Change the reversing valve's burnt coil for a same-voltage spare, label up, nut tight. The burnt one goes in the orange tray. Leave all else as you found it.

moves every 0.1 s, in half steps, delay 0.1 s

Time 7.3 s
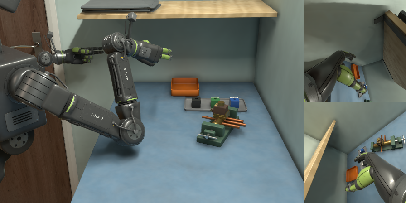C524 R502593581522523595590534471082t515497624i524592626m506597625r490540566l479539560e475641511 L432610645596491475474479406096t515512623i524395624m506394625r490460569l478461560e338668604

R557524473471502507500t500513500i500489500m500488500 L485508486511504530500r500500498
R561526472467502508500t500512500i500489500m500488500 L482510486514504533500
R560526471466502507500t500511500i500489500m500488500 L482510486517506533500
R558524472466502507500t500510500i500488500m500488500e524464476 L484510488517506533500
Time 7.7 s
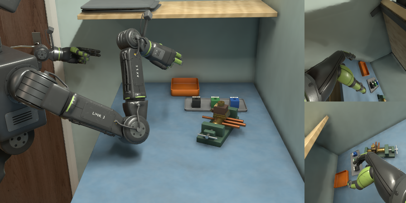C524 R514599575521544587587531463055t515511625i524580626m506583625r490540566l479539560e479637506 L429614642595514472475482405096t515512623i524395624m506394625r490460567l479461559e333663612

R554524473467502508500t500509500i500494500m500489500 L484510488517504533500
R552524472467504508500t500504500i500495500m500495500 L485510489518504532500
R551524473467502508500t500503500m500497500 L483510491518506532500
R551522473466502507500i500497499 L483510491518506532500
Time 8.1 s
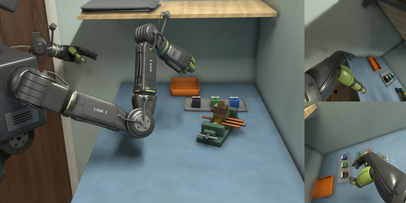C524 R527606569518566573585526454033t515522625i524571626m506570625r490540566l479539560e484629502 L425618640587541473476488404096t515512623i524395624m506394625r490460567l479461559e330656621

R548522476466502507500t501512497i499493498m500493498r500501498l500500498 L485508492520504531500
R548522476467502508500t500502500i500500499m500499500r500501500l500500499 L485510492520504531500
R547522474467502508500i500502500 L485510492521504529500
R544520474467504508500r500500501l500500501 L485510492521504529500
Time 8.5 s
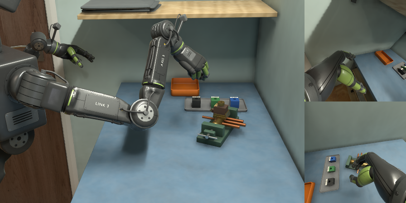C524 R538612563514584553583519448021t516529623i523565624m506566624r490540565l479539559e487622502 L422621639573564478474497403096t515512623i524395624m506394625r490460567l479461559e330649629

R542520475467502508500 L485510492521506529500
R544520477467502508500i500500501 L486510494523504528500
R544522477467502508500 L486510494523504528500
R541522477468502507500 L485510495523504528500
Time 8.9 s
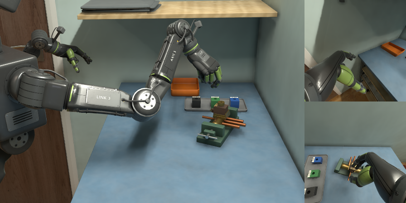C524 R548618556507595530581512443029t515525625i524569625m506568625r490541566l478539560e489614505 L418625638557582489471507405096t515512623i524395624m506394625r490460567l479461559e331642634

R535518479470502506500 L486508496523504525500
R529514482473502506500 L488508495520504522500
R522510486480500505500 L490506495516504518500
R515506489486500502500 L492504497511502512500
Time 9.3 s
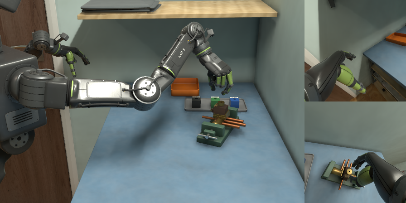C524 R556623551501600507580503440029t515525625i524569626m506568625r490540566l478539560e489607511 L415628637540592503466517408096t515512623i524395624m506394625r490460567l479461559e333638637

R506502495 L494502497505500506500
hold
hold
hold
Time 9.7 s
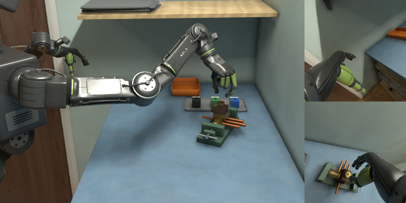C524 R558624549500600500580500440029t515525625i524569626m506568625r490540566l478539560e489605513 L414629637534594507464520409096t515512623i524395624m506394625r490460567l479461559e334636638

hold
hold
R496496498
L497498500
R496496498
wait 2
R497512506
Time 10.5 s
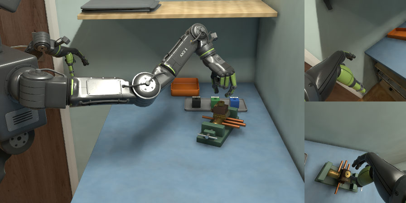C524 R558624549500600501580500440029t515525625i524569626m506568625r490540566l478539560e489605512 L414629637534594507464520409096t515512623i524395624m506394625r490460567l479461559e334636638

R497528508
R495532507
R497526503
R497520500500500500500
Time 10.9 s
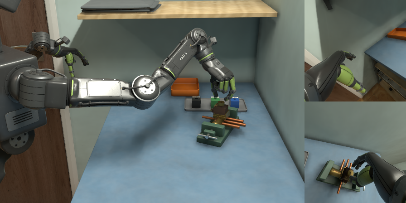C524 R558629551500600500580500440029t515525625i524569626m506568625r490540566l478539560e488608513 L414629637534594507464520409096t515512623i524395624m506394625r490460567l479461559e334636638

R497516497
R499512499
R499508499
R497504500
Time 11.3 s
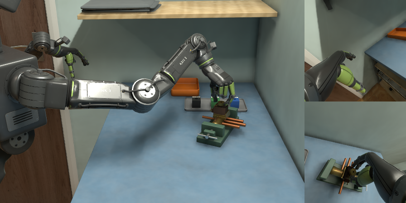C524 R558633551500600500580500440029t515525625i524569626m506568625r490540566l478539560e488611512 L414629637534594507464520409096t515512623i524395624m506394625r490460567l479461559e334636638

hold
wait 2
R497496497
Rt500506500i500494500m500495500
R497498497
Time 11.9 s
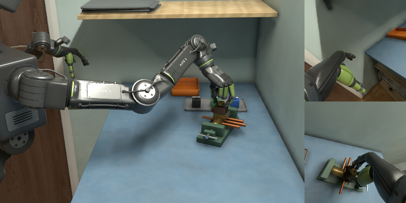C524 R558634551500600500580500440029t515525625i524569626m506568625r490540566l478539560e488611512 L414629637534594507464520409096t515512623i524395624m506394625r490460567l479461559e334636638

R496498498t500506500i500494500m500495500
Rt500501500i500493500m500495500
Ri500498500m500495500
Rt501513496i499493497m500494497r500500499l501500499
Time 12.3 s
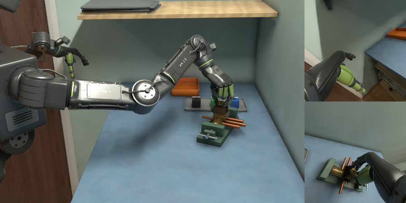C524 R557634550500600500580500440019t515528625i524562626m506563626r490540566l478539560e488611512 L414629637534594507464520409096t515512623i524395624m506394625r490460567l479461559e334636638

Rt502527490i498488495m500490494r500500497l501500497
Rt503532487i497485494m500488493
R497496500500498500500r500500497
R497496500500486500500m499487494r500500497l501501497e505498485
R497496497500474500500i498485494
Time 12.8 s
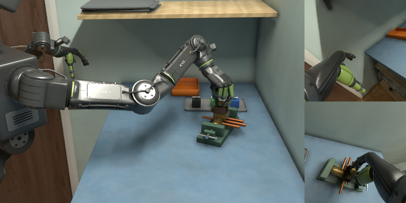C524 R557635550500600500580500440015t516531624i524561625m507562625r490540563l479539557e488611512 L414629637534594507464520409096t515512623i524395624m506394625r490460567l479461559e334636638

R497496497500466500500t502531487i498483494m499486494r500500497
R499496499500464500500t501533485i497482493m499485493r500500497l500500498
R497496500500462500500l500500498
R497496500501460499500t498533485m500487494r500501497l500500498
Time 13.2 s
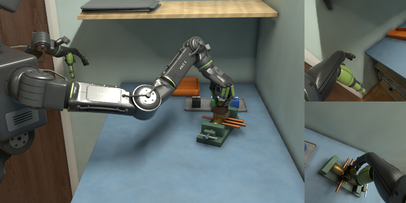C524 R557634550500600500592500460014t520532624i524562626m506560624r490540560l479540554e489613504 L414629637534594507464520409096t515512623i524395624m506394625r490460567l479461559e334636638

R497496500501460499500t496533485i498481492l500501498
R497496500500462500500
R499496501500462500500
R498496504501458499500t498533485i497479492m499491495r500501499l500501499
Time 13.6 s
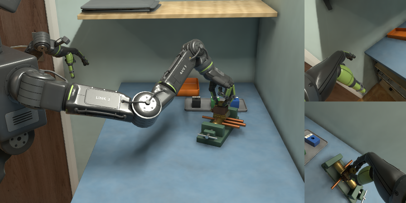C524 R557634549500600500599500488014t518532624i524564626m506558624r490541557l479541552e489616497 L414629637534594507464520409096t515512623i524395624m506394625r490460567l479461559e334637638

R497494506501446499500
R497494506500430500500
R497494506501418501500t496531485r499501499
R497494506503408500500
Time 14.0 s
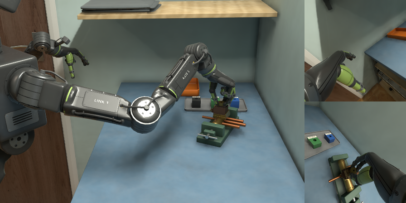C524 R557635549500600499596501529011t519534624i527563626m504558624r490542556l478542551e489616489 L414629637534594507464520409096t515512623i524395624m506394625r490460567l479461559e334637638

R496494504501404499500
R497494503501406499500t500527489i494483494m501488495
R497492503501414499500t505529487i494483493m501485493
R497492503501426499500t507530487
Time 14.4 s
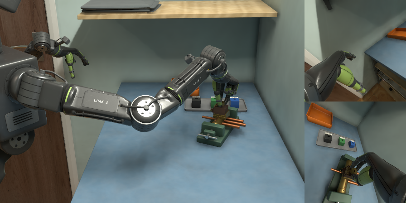C524 R557635550499600499555501584012t510534623i526559625m504562625r490543556l478542551e490613489 L414629637534594507464520409096t515512623i524395624m506394625r490460567l479461559e334637638

R497494503501456499500t508531486
hold
L497498500
hold
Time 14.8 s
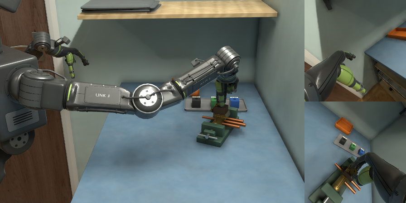C524 R557635550500600500522500598012t511533624i525560625m505561625r490543556l478542551e491608496 L414629637534594507464520409096t515512623i524395624m506394625r490460567l479461559e334637638

Rt505524490i496487495m500489495
Rt502509498i499496499m500496499
Rt500499500i500501500m500501500
Rt500497500i500503500m500503500
Rt500496500i500505500m500505500
Rt502494500i500509500m501509500r500500503l500498504
Rt504495500i499506500m501505501r500499504l500499503
